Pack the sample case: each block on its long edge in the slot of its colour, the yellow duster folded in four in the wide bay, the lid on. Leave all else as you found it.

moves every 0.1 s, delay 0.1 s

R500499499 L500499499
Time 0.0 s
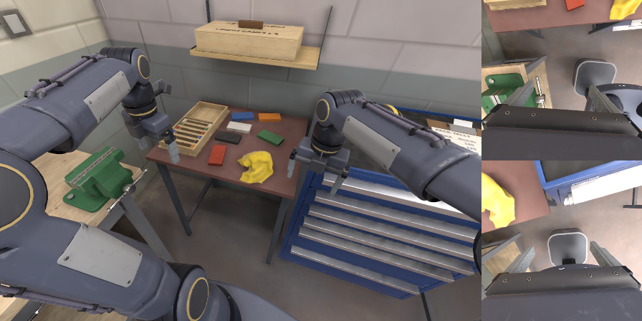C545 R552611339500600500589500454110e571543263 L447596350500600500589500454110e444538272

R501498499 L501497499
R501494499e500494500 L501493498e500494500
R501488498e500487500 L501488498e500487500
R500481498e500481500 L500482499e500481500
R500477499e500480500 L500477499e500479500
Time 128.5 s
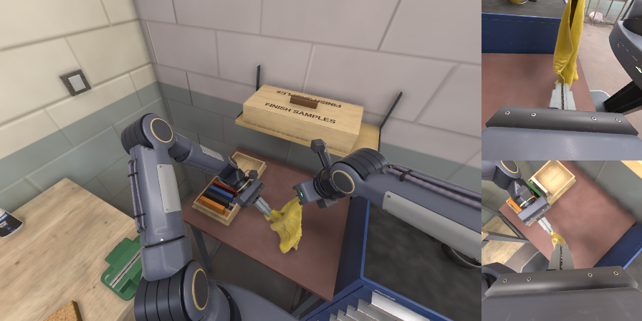C545 R546618333485590542592497540001e591541243 L530663344569554452443499418003e450575341

R503511476495484496500 L477473489510497516500
R503510476495484496500 L477473489510497516500
R503510476494483496500 L477473489510497516500
R504510477494483497500e509504498 L477473489510498516500
R504510477495483497500e509503498 L476473489510498516500
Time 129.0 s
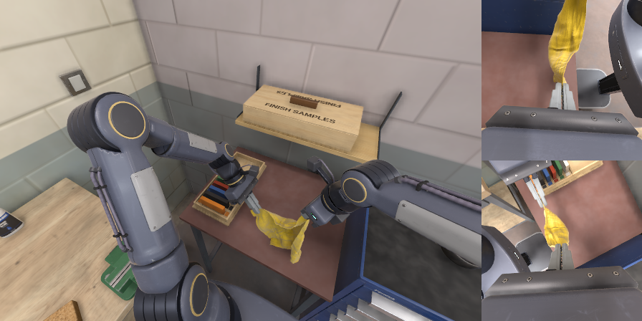C545 R548624321480594527575497566001e594542240 L518649339552579468449499414003e450550317

R504510477495484496500 L476472489510498516500
R503509477495484496500 L477473490509498515500
R503508480496486497500 L479476491508498513500
R503506484497489498500 L483480493507498511500
R502505487497491498500 L487485493505499508500
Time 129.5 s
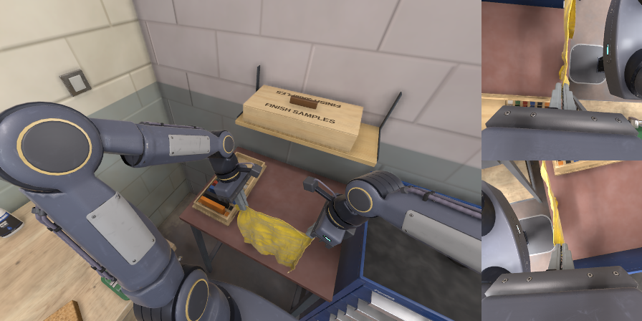C545 R550629311480597515556499583001e597543239 L507636334531594483452499412003e448540292

R502503490498493498500 L490489495504499506500
R502502493499496498500 L493492497503499504500
R502501495
R502501497499500499500 L497499500
R501500498
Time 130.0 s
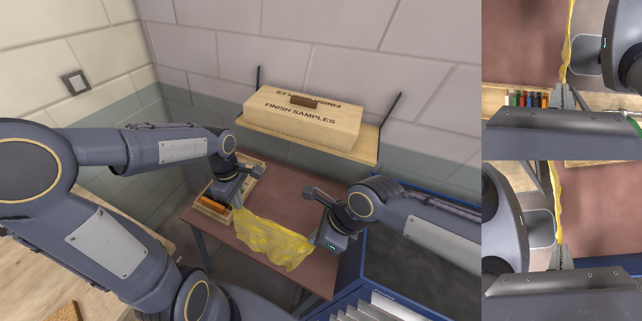C545 R551631307481598510546500589001e598543238 L502631332522597489454501411002e445539284

hold
hold
hold
hold
hold
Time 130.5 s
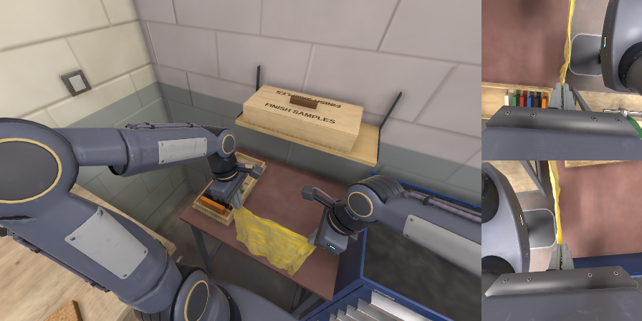C545 R551631307481598510546500589001e598543238 L502631332522597489454501411002e445539284

hold
hold
hold
hold
hold
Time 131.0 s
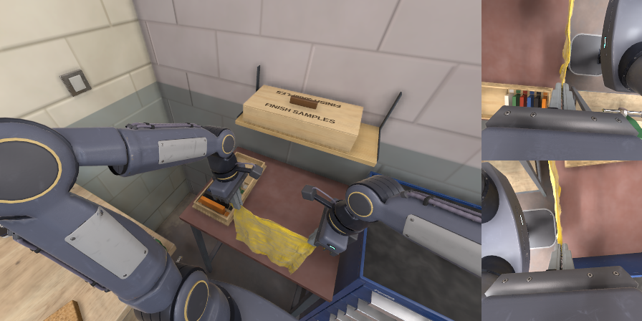C545 R551631307481598510546500589001e598543238 L502631332522597489454501411002e445539284

hold
hold
hold
hold
hold
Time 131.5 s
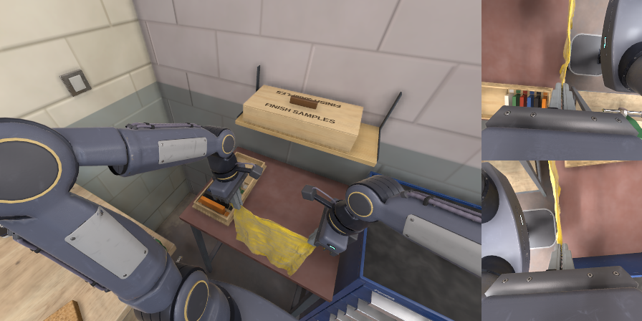C545 R551631307481598510546500589001e598543238 L502631332522597489454501411002e445539284

hold
R503502501 L500502502500500501490
R504505504 L502505506
R508510510 L506509512
R511514516 L508512518
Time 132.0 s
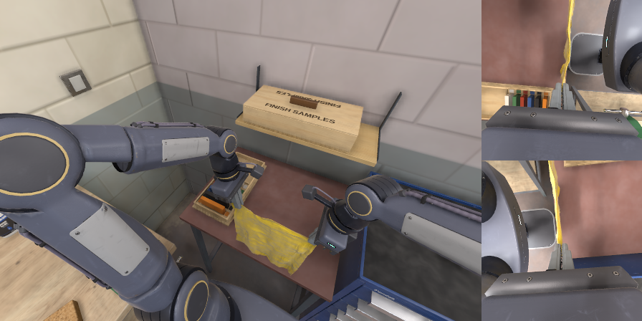C545 R551632308481598510546500589001e598543240 L503632333521597489454500411002e446539286

R515515523 L512515525
R518515528 L515515530
R520514532 L517514533
R521513533 L517513535
R521513532 L517514534
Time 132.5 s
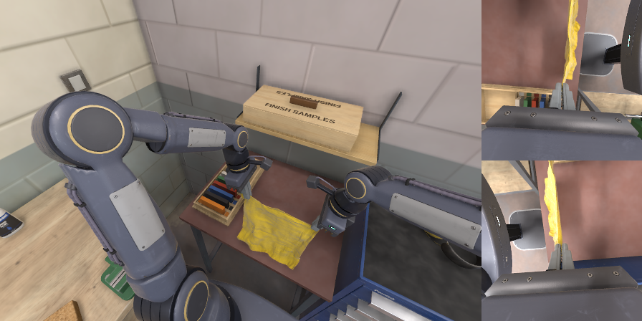C545 R559640322481598509546501589001e602549252 L510640348521597489454499411002e452542303

R521515533 L518515534
R520517532 L517517533
R520518531 L517519533
R519522529 L515522531
R518526526 L514526528
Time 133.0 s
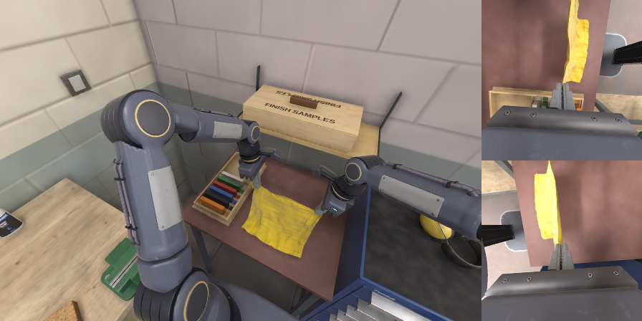C545 R567647338481598509546501589001e606559266 L519647364521597489454500411002e460550321

R515530522 L511531524
R513532519 L509533521
R511529515 L507530516
R510525511 L505525513
R507517507 L503518509
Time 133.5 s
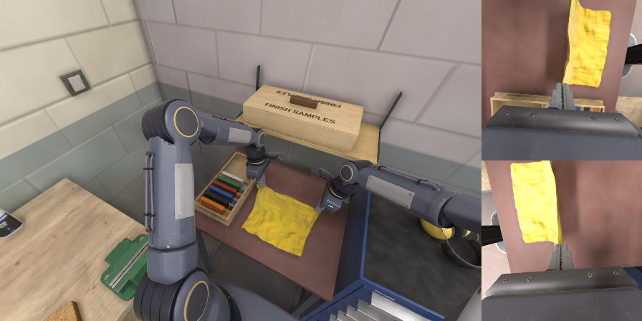C545 R574664351481598510546500589001e607570277 L525664376521597489454500411002e468561334

R505511504 L501511505
L499505502
L498502501
hold
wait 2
R500500495500500499500 L496501496501500500500
